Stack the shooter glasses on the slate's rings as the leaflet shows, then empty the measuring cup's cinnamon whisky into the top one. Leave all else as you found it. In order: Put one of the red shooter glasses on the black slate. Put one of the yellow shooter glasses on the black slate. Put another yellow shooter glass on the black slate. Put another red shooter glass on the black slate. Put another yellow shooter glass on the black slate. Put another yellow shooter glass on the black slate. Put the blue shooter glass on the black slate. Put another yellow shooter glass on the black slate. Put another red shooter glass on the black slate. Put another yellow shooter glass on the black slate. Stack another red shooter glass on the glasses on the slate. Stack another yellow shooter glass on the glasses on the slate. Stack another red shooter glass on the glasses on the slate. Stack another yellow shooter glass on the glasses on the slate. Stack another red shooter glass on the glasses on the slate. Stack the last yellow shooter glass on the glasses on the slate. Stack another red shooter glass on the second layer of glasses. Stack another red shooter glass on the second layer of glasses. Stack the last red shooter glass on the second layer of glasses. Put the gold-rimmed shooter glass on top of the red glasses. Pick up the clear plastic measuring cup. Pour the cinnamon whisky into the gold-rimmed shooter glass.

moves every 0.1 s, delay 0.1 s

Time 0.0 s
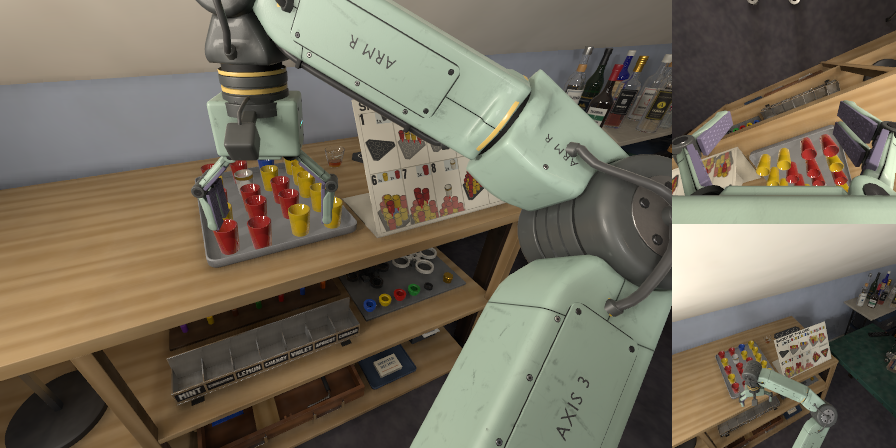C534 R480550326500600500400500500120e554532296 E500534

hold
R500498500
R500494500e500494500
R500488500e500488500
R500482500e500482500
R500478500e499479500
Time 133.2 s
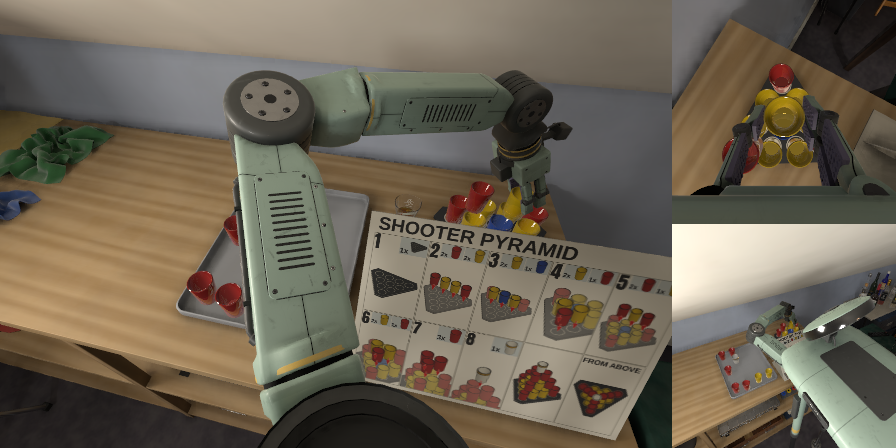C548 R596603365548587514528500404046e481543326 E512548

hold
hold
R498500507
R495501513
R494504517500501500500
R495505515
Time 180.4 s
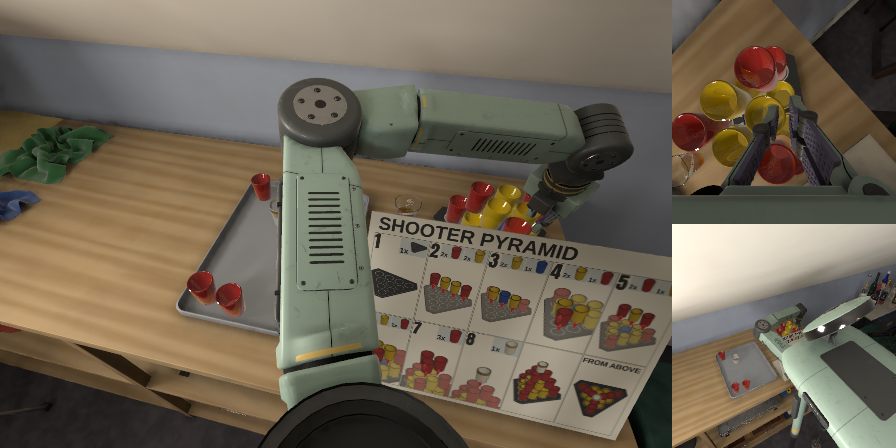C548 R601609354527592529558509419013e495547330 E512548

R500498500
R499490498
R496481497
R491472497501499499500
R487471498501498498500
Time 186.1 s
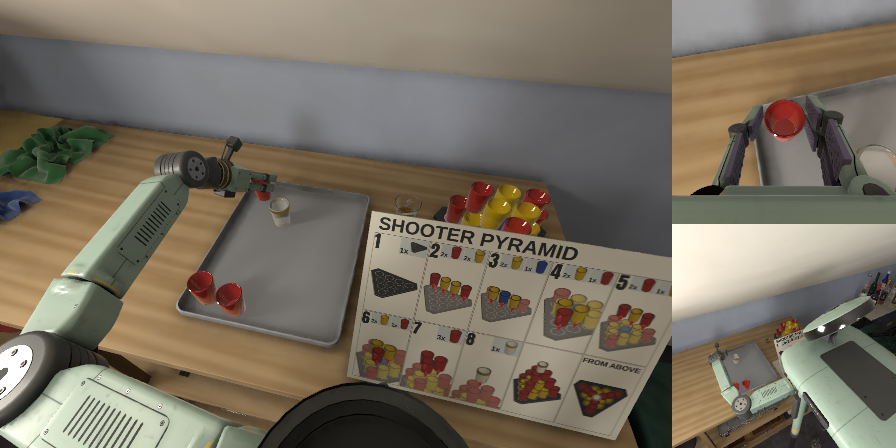C548 R451625402535564568589500454049e419589271 E512548

hold
hold
R500501500500500500493
R500496500
R500487500500500500504
R501474500
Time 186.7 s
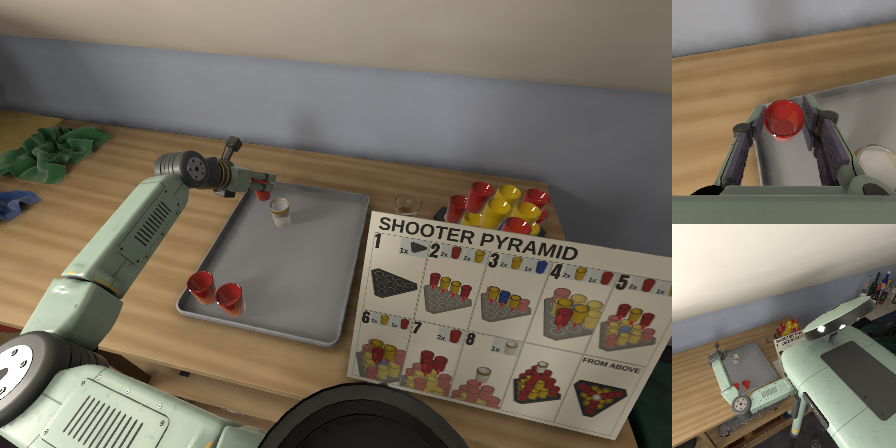C548 R451624402535564568589500454046e419589271 E512548

R502465499
R510463497500502500500
R524464493500504500500
R539471488500507500500
R547480486500508500500
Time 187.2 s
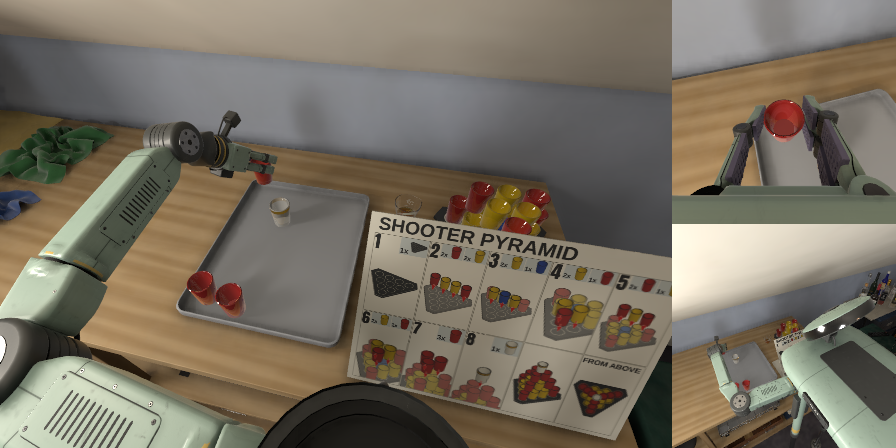C548 R454610401537564567588500453046e418580271 E512548

R550488485500507500500
R552490484500506500500
R552490484500504500500
R552489484500503499500
R553490484
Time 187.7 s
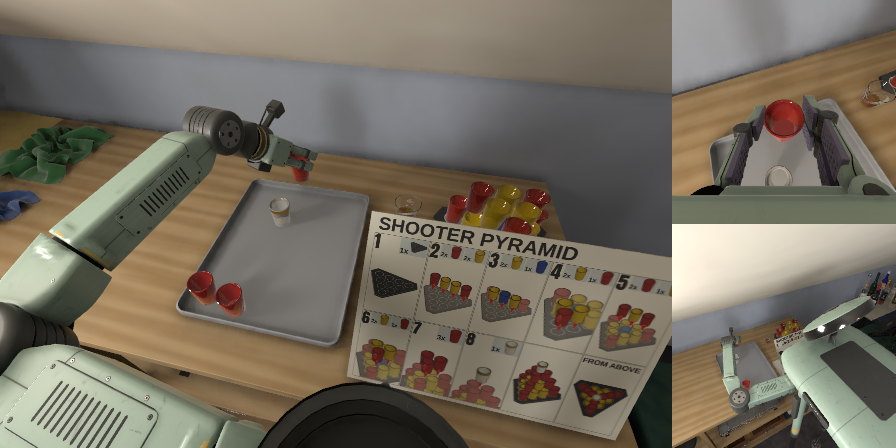C548 R481600393544565563582501443046e418573273 E512548

R551490484
R551490483
R552490483
R552491484500500500500
R552491484500499500500
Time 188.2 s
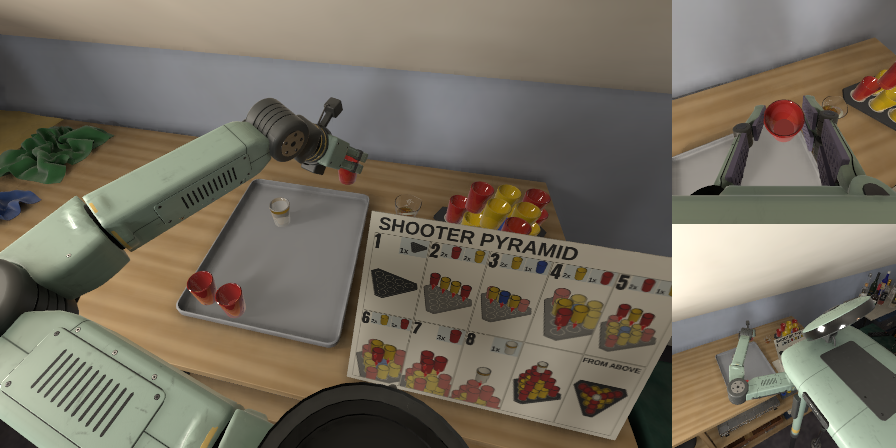C548 R506596385545564562581500442046e421563280 E512548

R552491484
R553491483
R551492484500499500500
R550493484
R552493484e530485533
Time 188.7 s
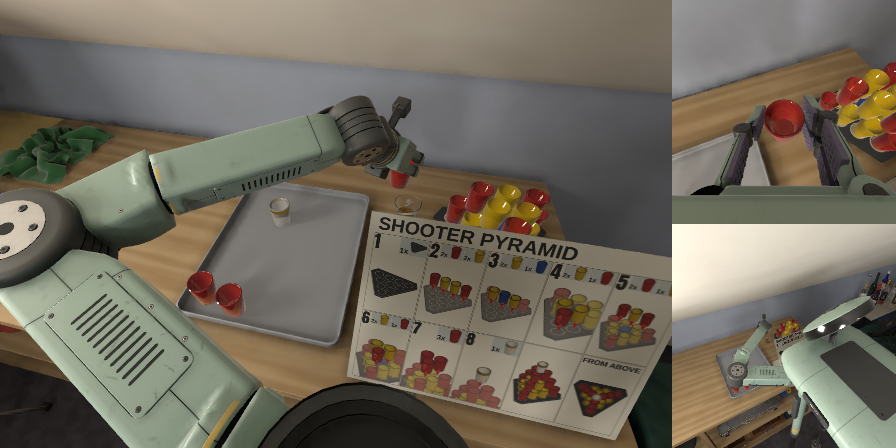C548 R536591376543564563582500443046e431555294 E512548

R553493484500499500500e535484534
R553494485e538486534
R553495485e542489533
R553496486e545489531
R552497488e547490528
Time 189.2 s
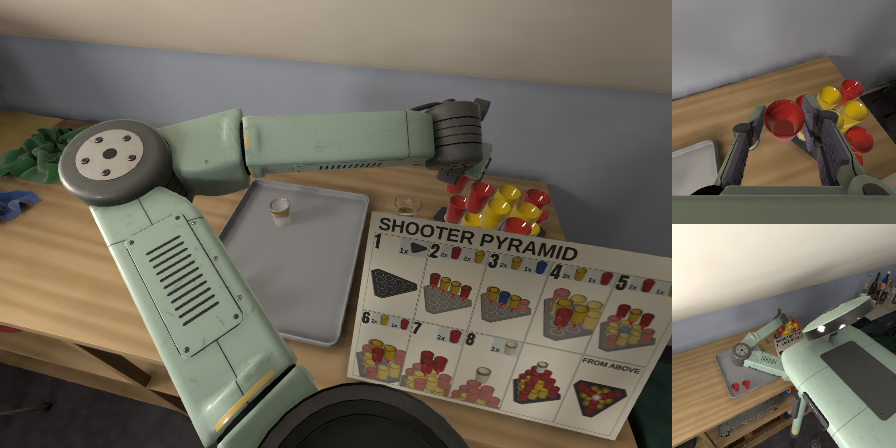C548 R564588368542565563583500444046e449548312 E512548

R550498490500500499500e546492524
R545500492
R537502494
R528502497
R518502498
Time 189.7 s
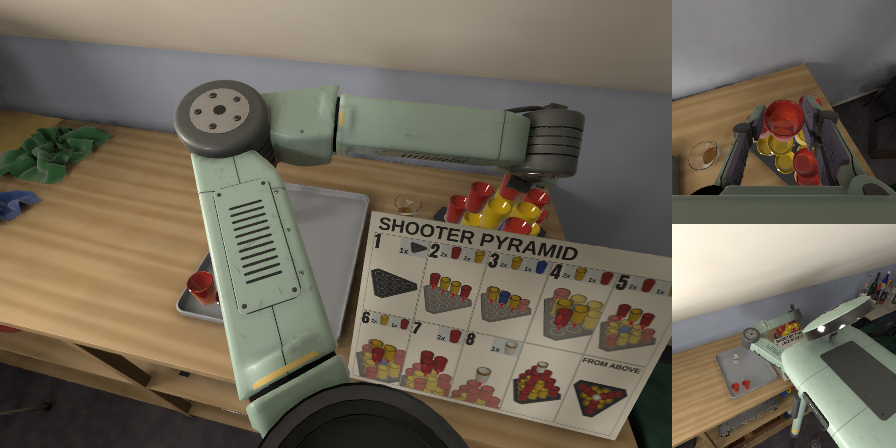C548 R589587363543564563583500445046e472544324 E512548

R509501499
hold
hold
hold
hold
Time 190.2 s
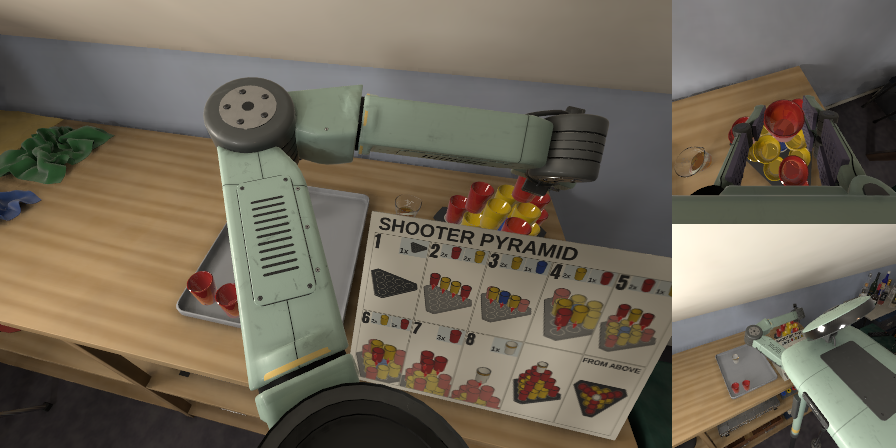C548 R594588363543564563583499444046e477545326 E512548

R505502504
R511504507500500501500
R515508509
R514509507
R508509504
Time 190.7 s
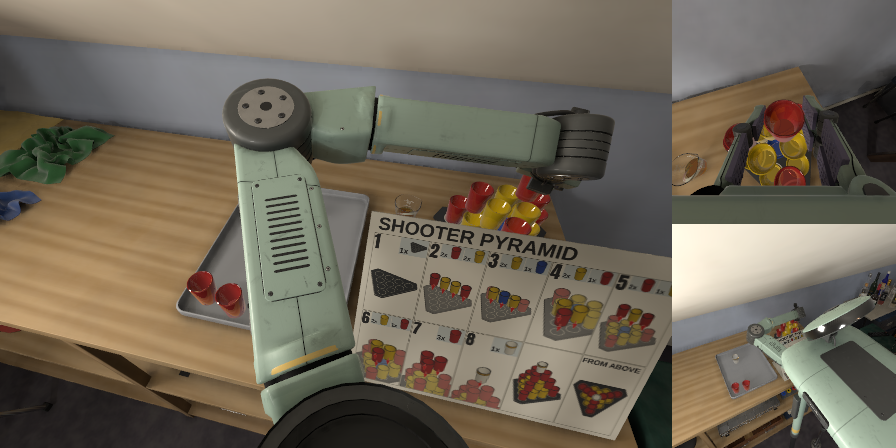C548 R598590366542565563583500444046e481546327 E512548

R502508502
R500506500
R500504499
R500502499
hold
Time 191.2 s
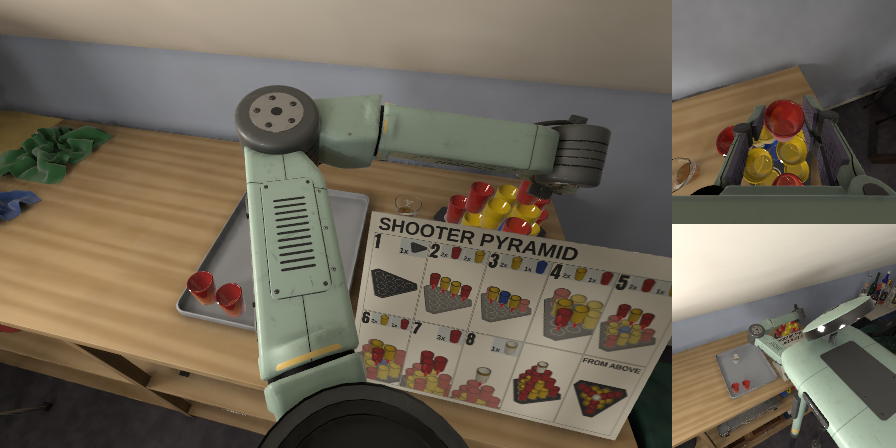C548 R600593367542564564583500444046e483548329 E512548

hold
R500502500500500500511
hold
hold
hold
hold
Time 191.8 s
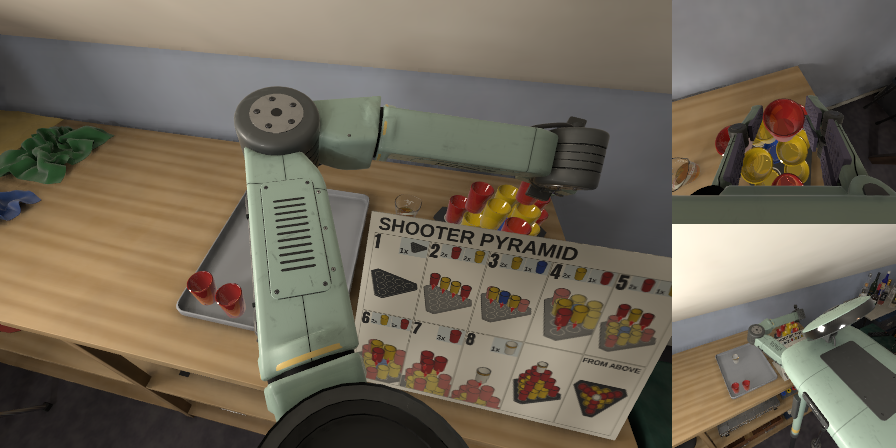C548 R599594367543564564583500444053e483548329 E512548

hold
R499495498
R497488495
R492482492500502500500
R487482490500505501500
R481487490499509501500
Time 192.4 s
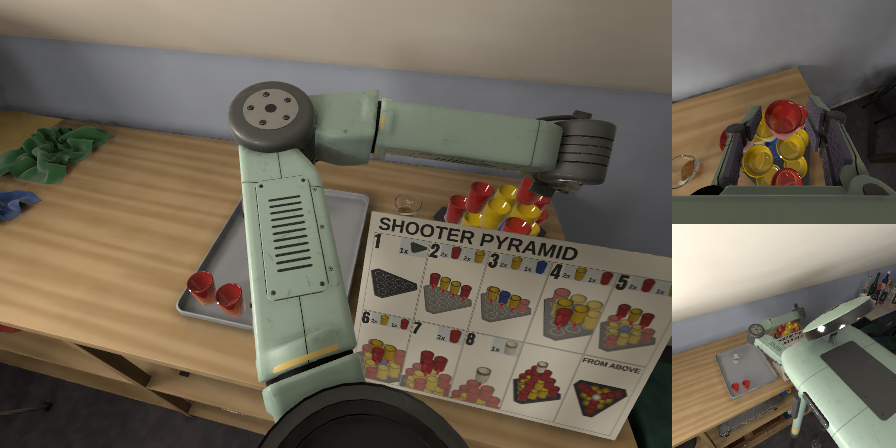C548 R599590365543564564583500444057e481546327 E512548

R474495491497514502500
R464503492497516502500e450506480
R455509492497515502500
R450515493497513503500
R448517495497512503500
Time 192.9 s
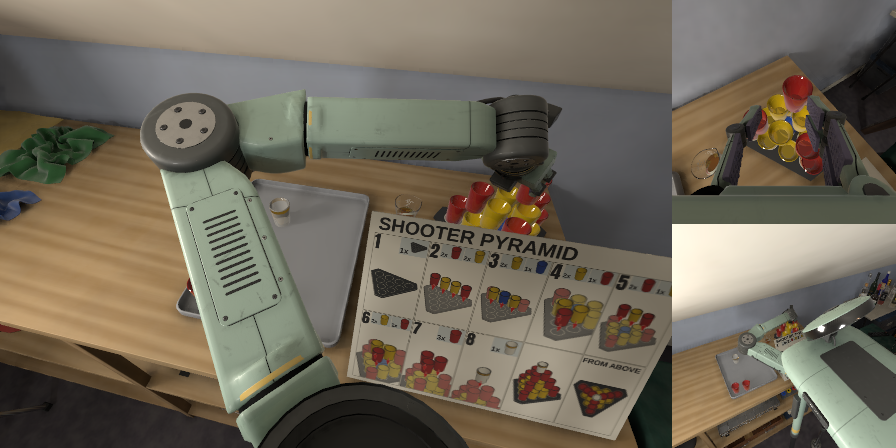C548 R582588360554568550568501427057e460547319 E512548

R448518496498510502500
R449518495498509501500
R449518495499509501500
R448518495499510501500
R448517495499510501500
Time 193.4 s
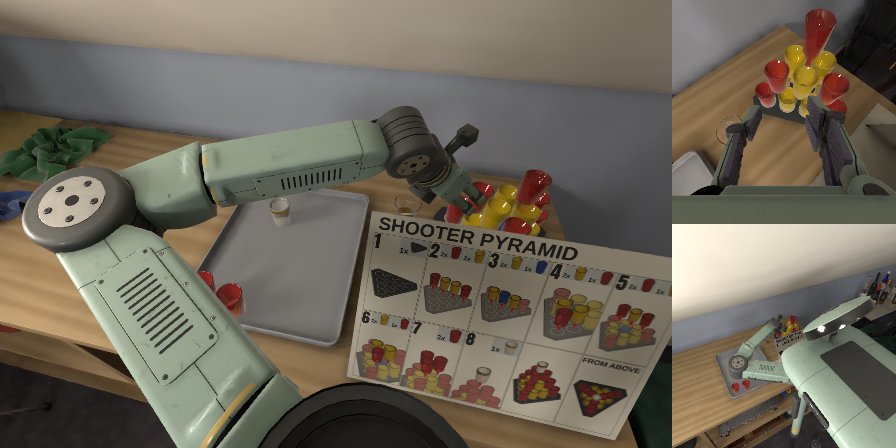C548 R555597357560571538553500415057e435559301 E512548

R449517494500510500500
R449516493500510500500
R448515492500510500500
R447514490500511499500
R448513488500512499500
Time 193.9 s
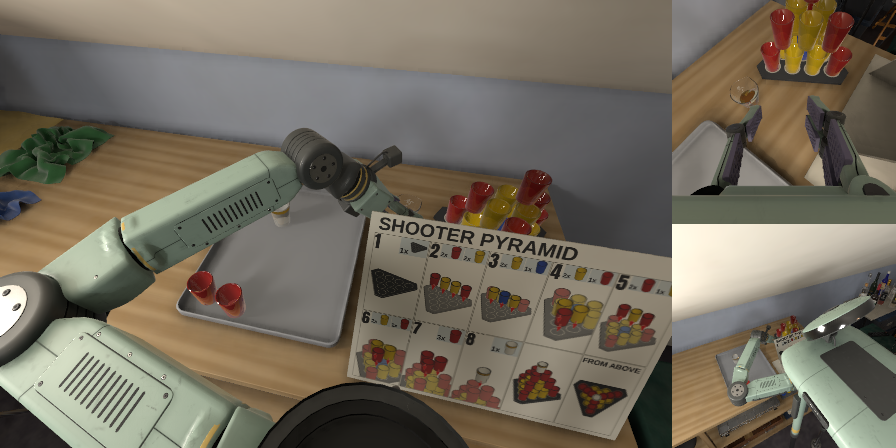C548 R528605353566570527537501407057e420576279 E512548

R449511487499512499500
R449509484499512499500
R448507481500513498500
R450504478500513498500
R452501475499513498500
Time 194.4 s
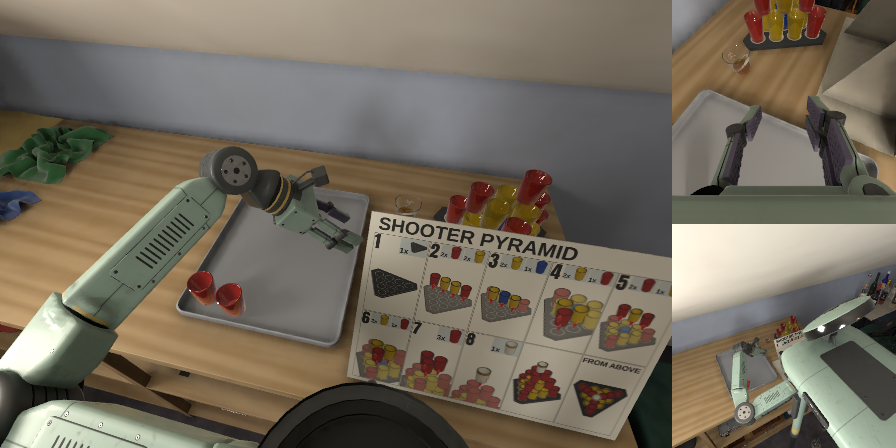C548 R501609345572568513517501401057e416590260 E512548

R453499473499513499500
R452498472499513499500
R453498472499513499500
R453499473499512499500
R452500475499510499500e498493485
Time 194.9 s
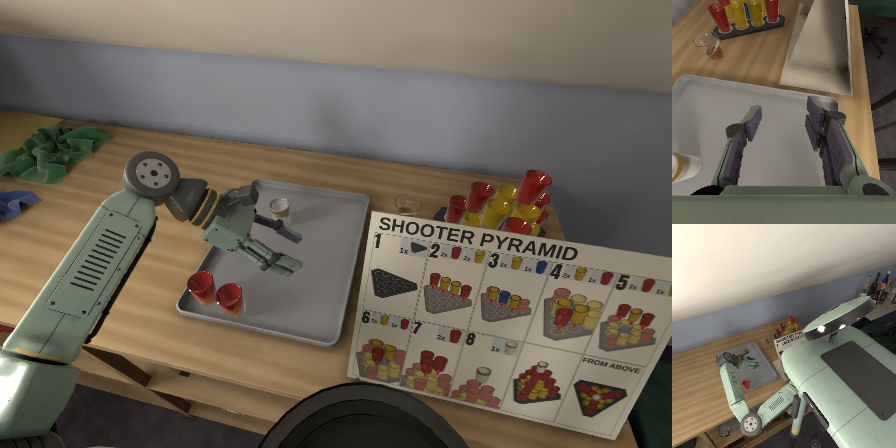C548 R479609333576566498497501400057e416593248 E512548

R454503478499509500500e496481486
R457505483499508500500e495471489
R464506488499506501500e495468494
R471506492499504501500e497474495
R481505495e498481499
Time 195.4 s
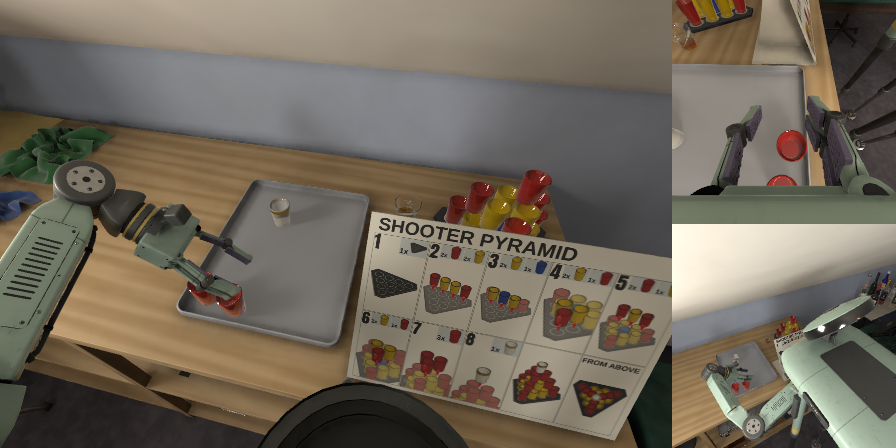C548 R454610321575564485480500402057e414583241 E512548

hold
hold
hold
R500500500
R500505500500500500504
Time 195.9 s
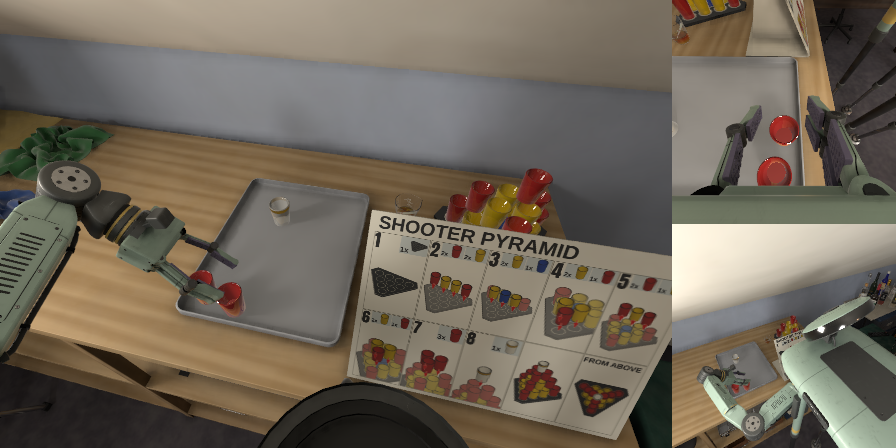C548 R449610320574565483479500402057e413578241 E512548

R500513500
R500521500500501499500
R500525500
R500525500500500500500
R500520500
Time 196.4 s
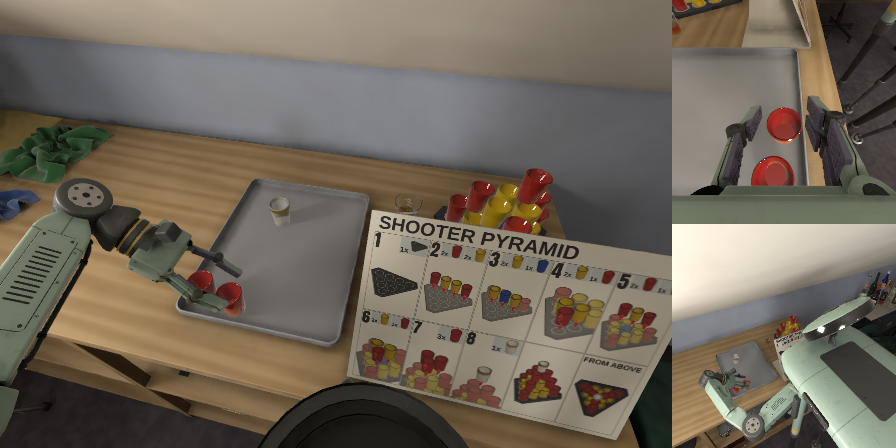C548 R449620320575564483478500403057e414583241 E512548

R500514500
hold
hold
hold
hold
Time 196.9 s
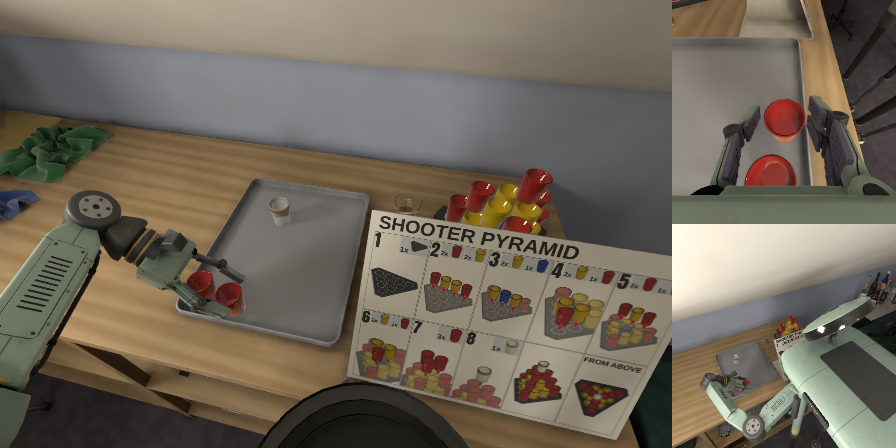C548 R449624320575564483478500402061e414586241 E512548

hold
R500500500500500500479
hold
hold
hold
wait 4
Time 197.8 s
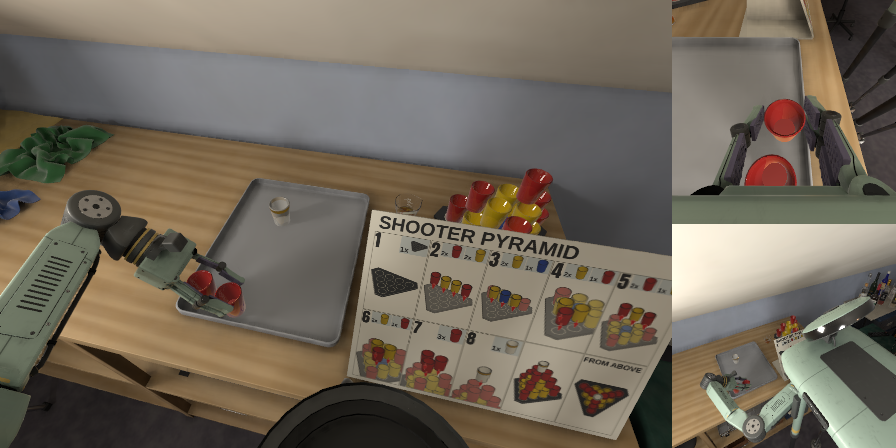C548 R449624320575564483478500402047e414586241 E512548

hold
hold
R500495500500500500492
R500486500
R500475500e498483501
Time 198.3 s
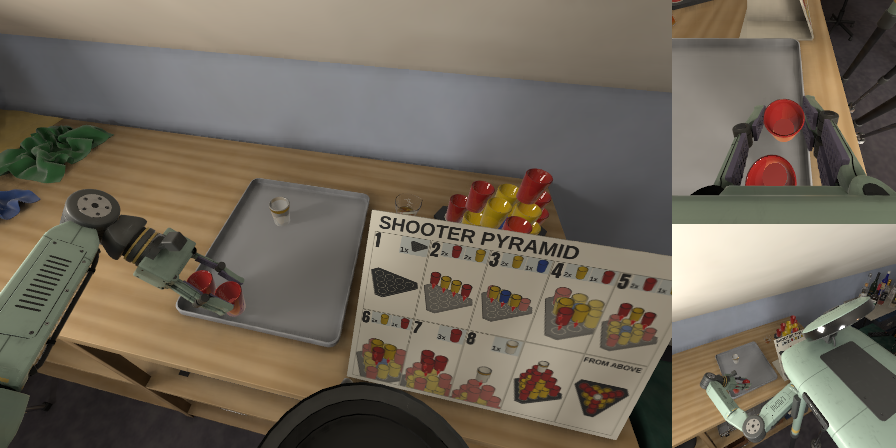C548 R449624320575564483478500402046e414586241 E512548

R501465500
R509461503500499500500
R522462507500498500500
R536467512500497499500
R546477515
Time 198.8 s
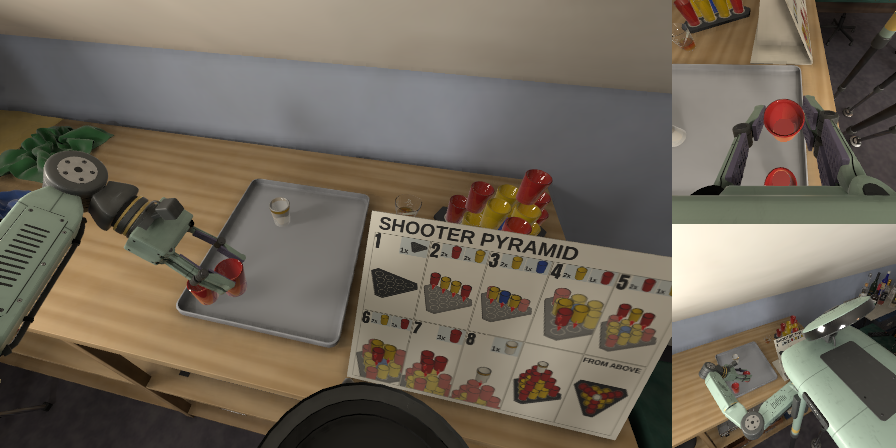C548 R455605322574565485480500402046e413577241 E512548

R551485517500498499500e500491518
R551487517
R552487517500497499500
R553487517500496499500
R552488517501495500500e503488523
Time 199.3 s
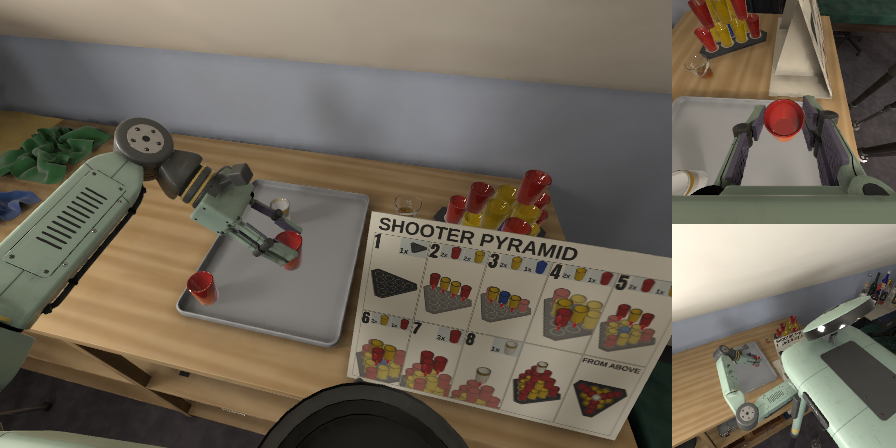C548 R482597331575564487484499401046e414572251 E512548

R551488517501495500500e504488525
R552489517500494499500e505488526
R553490518500494499500e507486529
R552491518501494499500
R551491518501495499500
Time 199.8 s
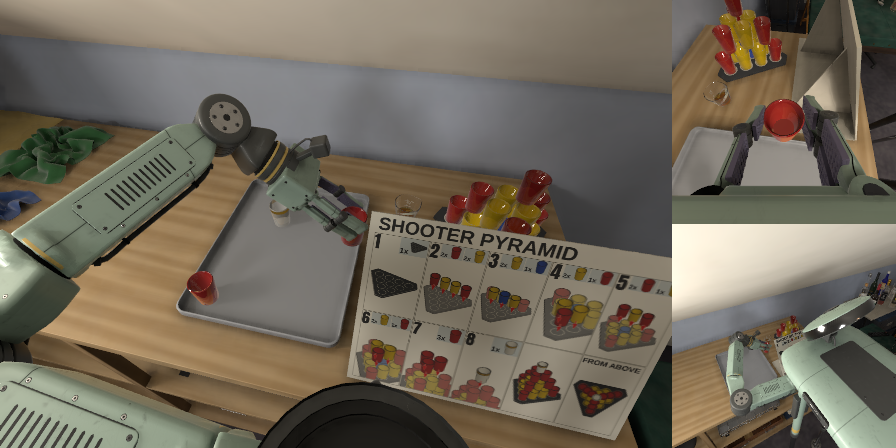C548 R509591340576565494492499400046e416565265 E512548

R552492519500495499500
R552493519500494500500
R553494519501494500500e520479536
R553494519501495500500e523478536
R552495519501496499500e527479537
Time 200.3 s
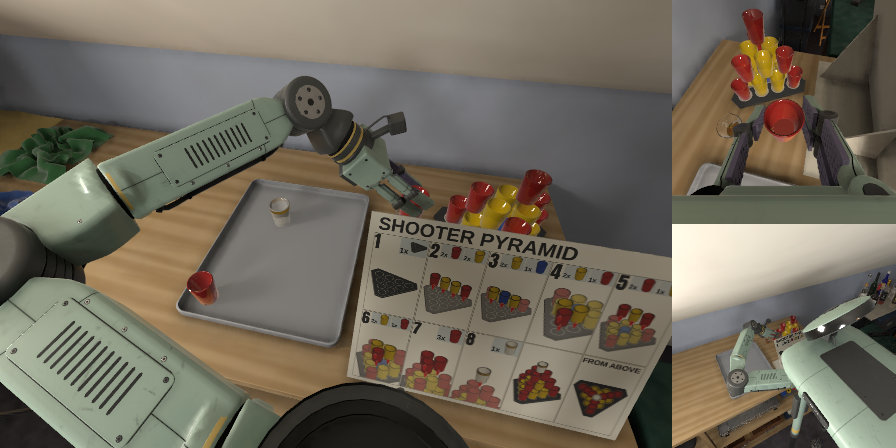C548 R534588348576565500501499400046e424556284 E512548

R552497520501496499500e531480537
R552498520501496500500e533483536
R552499520501496500500e536484535
R549500520e537486532
R544502519501497499500
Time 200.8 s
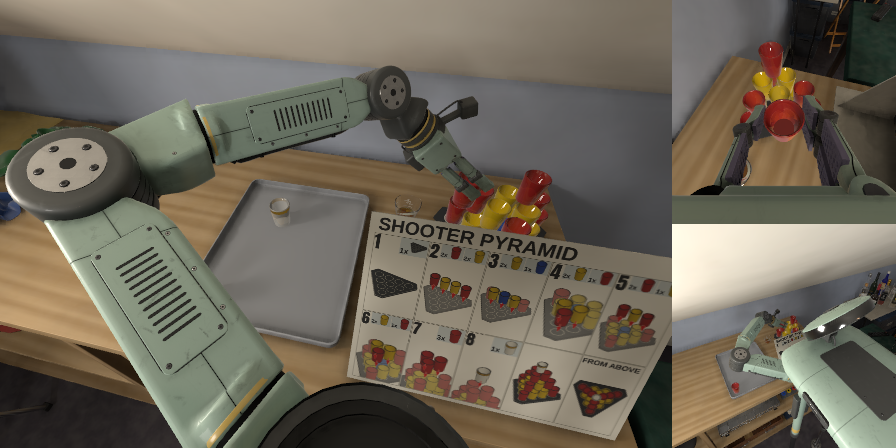C548 R564586359576565505507500400046e441547303 E512548

R535503515
R527504512500498500500
R517503509500498500500
R508502505
hold
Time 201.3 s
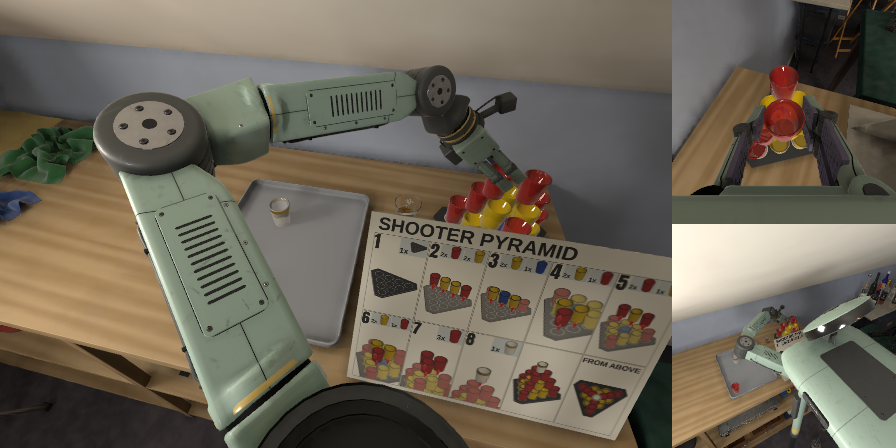C548 R579588365576564507510500401046e455543314 E512548

hold
hold
hold
R505502505
R511504509
R515507511
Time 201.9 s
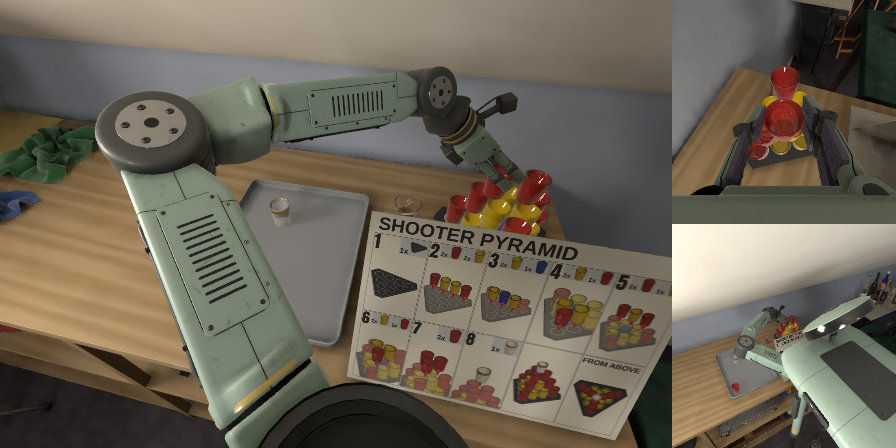C548 R580588366576564508510500401046e456543315 E512548

R514509510
R508509506
R502508502
R500506500
R500504500
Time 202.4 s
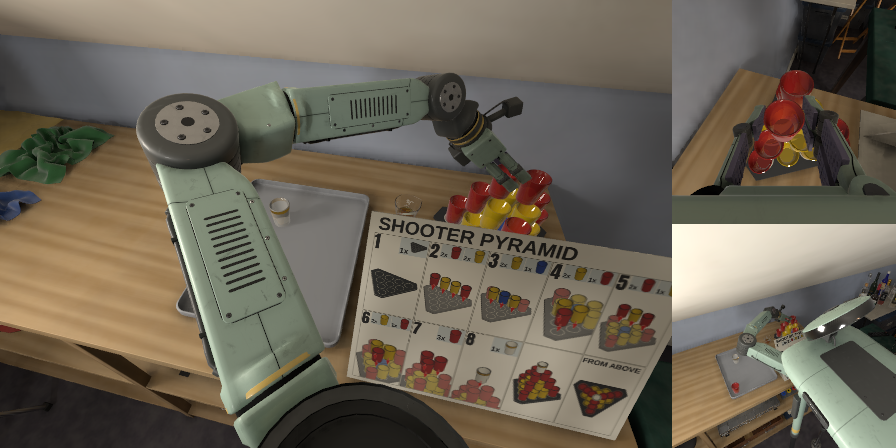C548 R585593370576564508510500401046e461546319 E512548

hold
hold
R500501500500500501511
hold
R500501500500500500500
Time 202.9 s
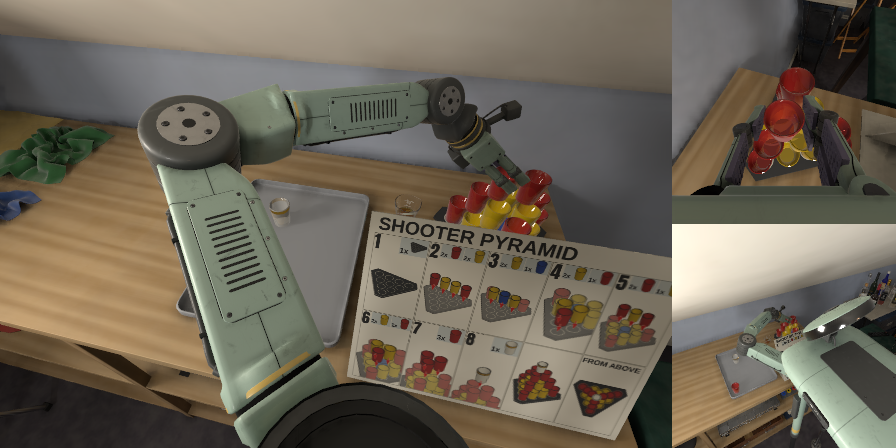C548 R585594370576564508510500401048e461546319 E512548

hold
R499498500
R496491499
R491483499
R485475498
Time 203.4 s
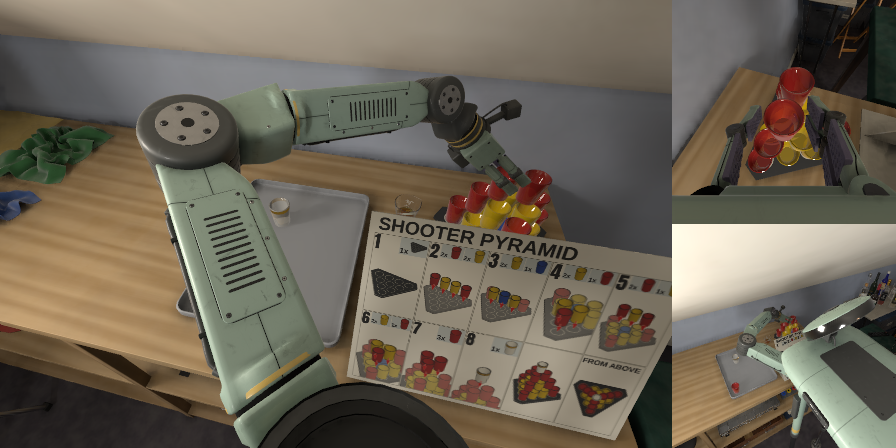C548 R585592370576564508510500401057e461546319 E512548

R478471496500500501500
R467475491499502506500
R457482485499503511500e480489481
R452487480499503512500e476499481
R451489478499501510500e472503478
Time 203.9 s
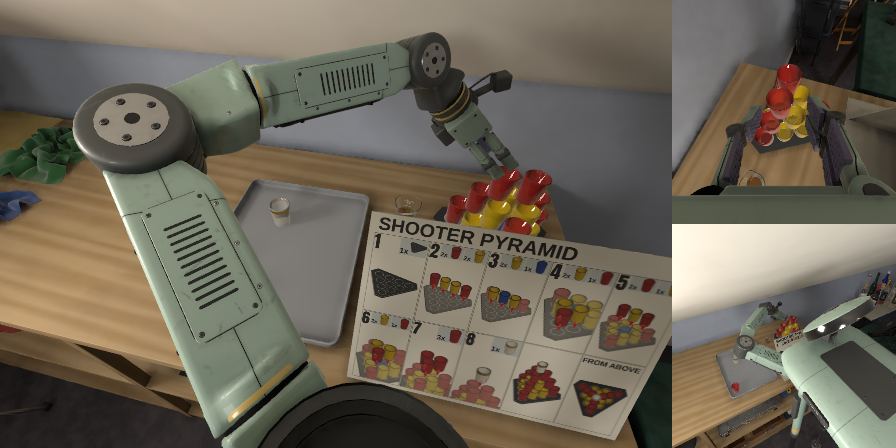C548 R570580366571570506509500400057e452540311 E512548

R451488478499501508500e473499474
R452486477499502507500
R451486477499503507500
R452488477499503506500
R451491478499503506500
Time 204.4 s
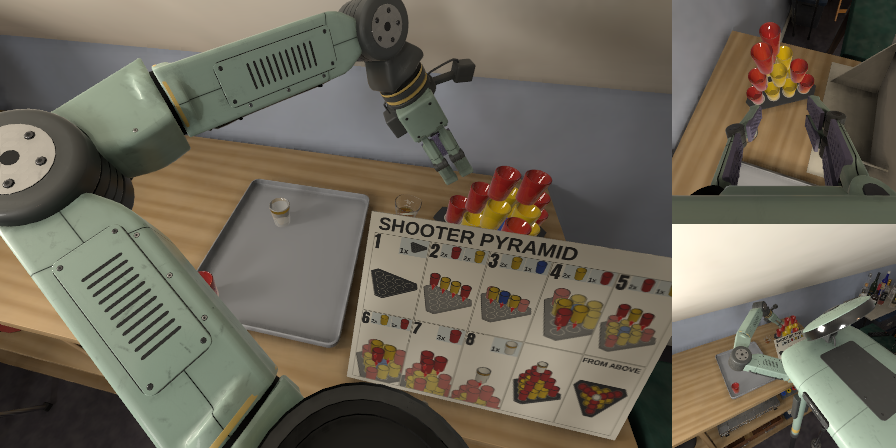C548 R545573354560580504506501400057e438539296 E512548

R450493477499504506500
R449496478499505506500
R448500478499506505500
R448505480499506505500e482509469
R448510482499505505500e484510469
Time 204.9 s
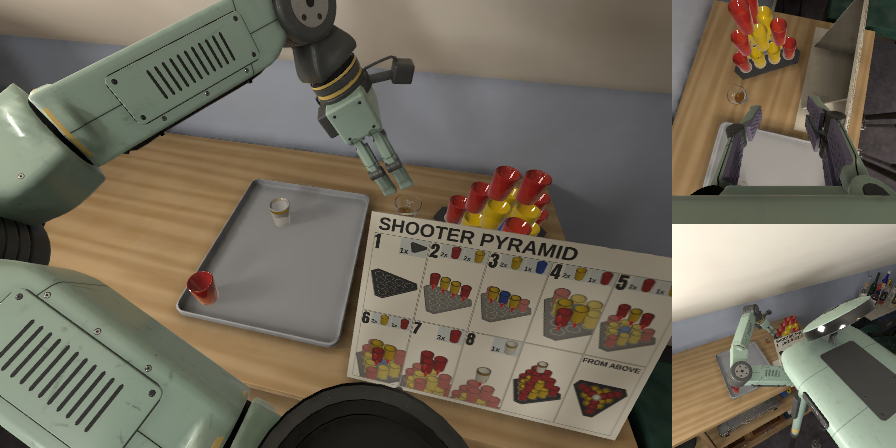C548 R519570343553585500499501400057e426542279 E512548

R450514483499505505500e485513470
R450518484500505505500e486517471
R450522486500505504500e488515470
R450525487500505504500e490512469
R452527488500505504500e492511471
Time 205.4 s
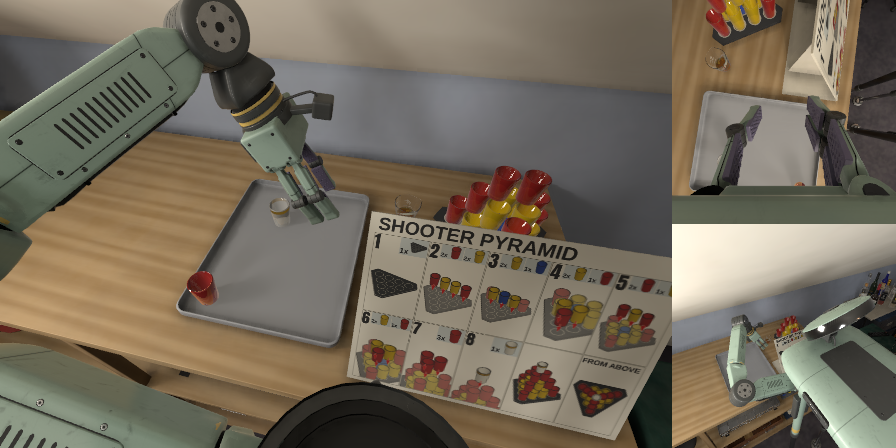C548 R492577334546589496491501400057e418549262 E512548

R453529489500504504500
R453530491500503504500
R453530492500503504500
R454530494500503504500
R453531495500503504500
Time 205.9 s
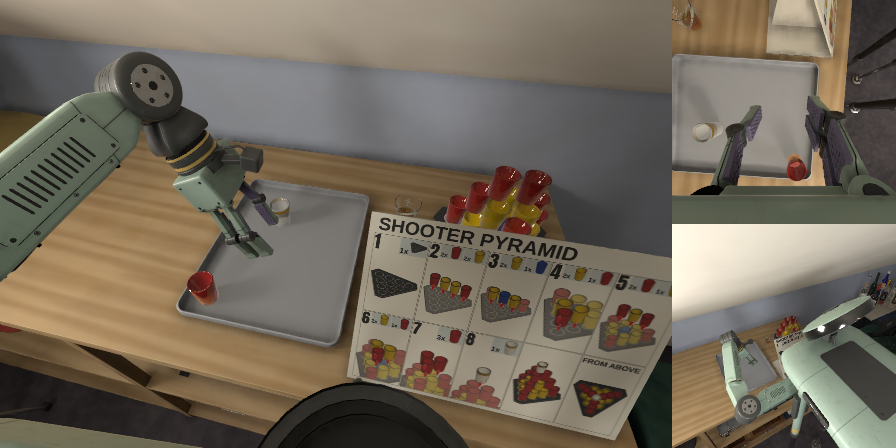C548 R468592328540591494484501401057e415558249 E512548

R453530497500503503500e498514487
R454528498500502503500
R459524500501502503500
R462520501501502503500
R469515502500501503500
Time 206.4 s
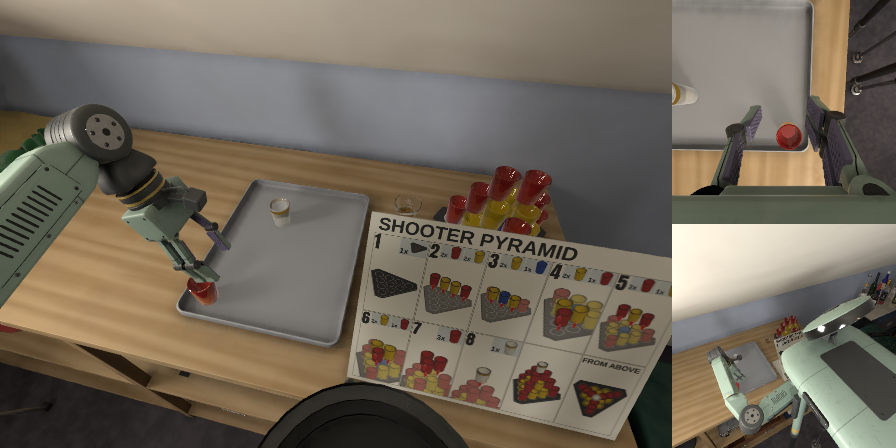C548 R446606327536593493480500402057e414566243 E512548

R477510502
R488505502
R496502501
hold
hold
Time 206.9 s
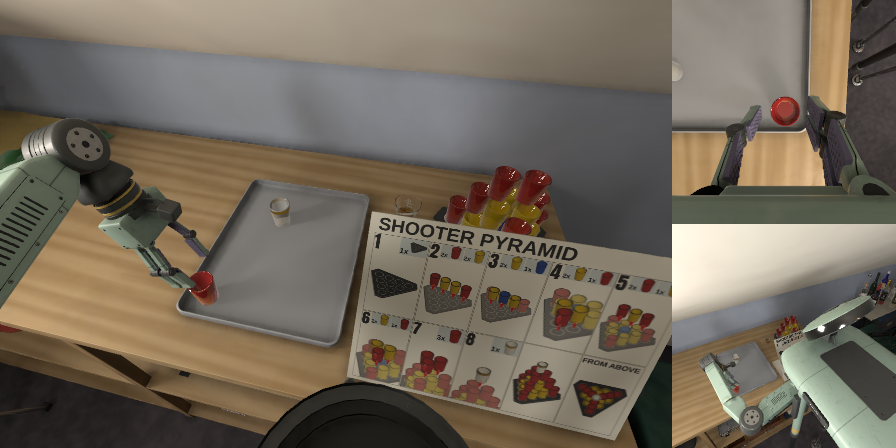C548 R434612327534594492478500402057e413568243 E512548

R501508499501500501504
R501517499
R501523499
R500524500
R500522500
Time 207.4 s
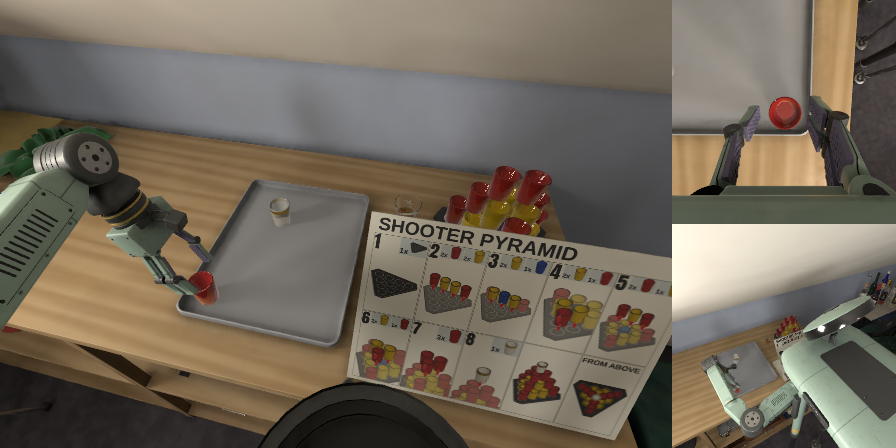C548 R434618327533594493478500402061e413571241 E512548

R500517500
R500509500
hold
hold
hold
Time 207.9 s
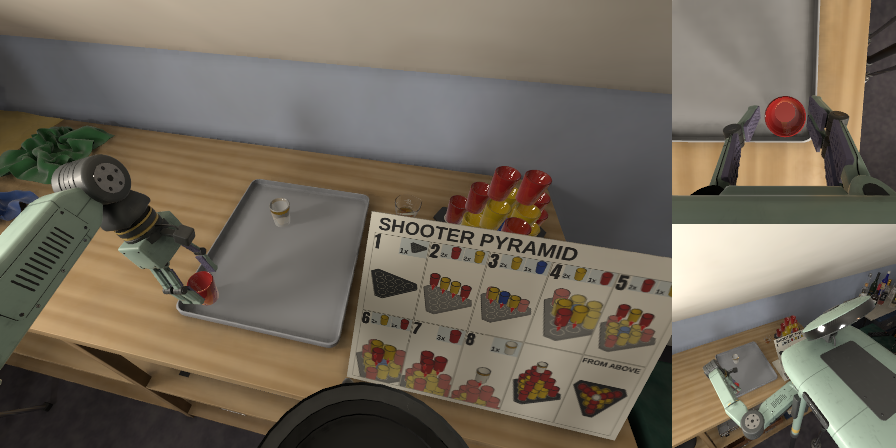C548 R434625327533594493478500402061e413575241 E512548

R500500500500500500479
hold
hold
hold
hold
hold
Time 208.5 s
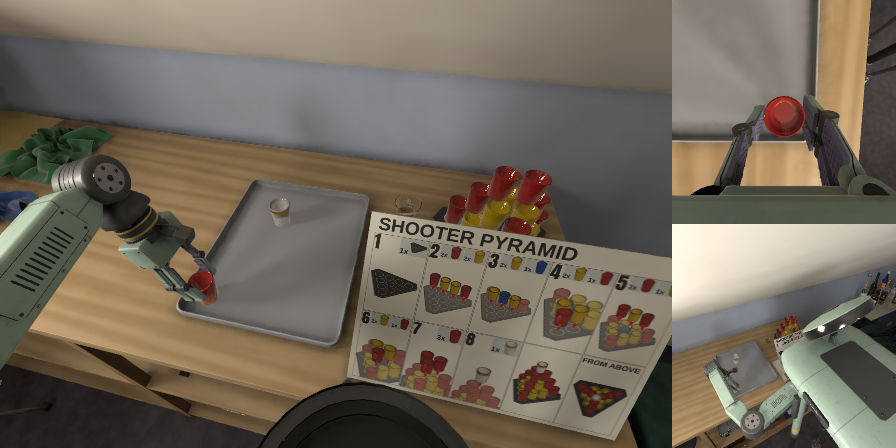C548 R434625327533594493478500402047e413575241 E512548

hold
R500500500500500500492
R500495500
R500486500
R502478500500499500500
R505475501500496500500
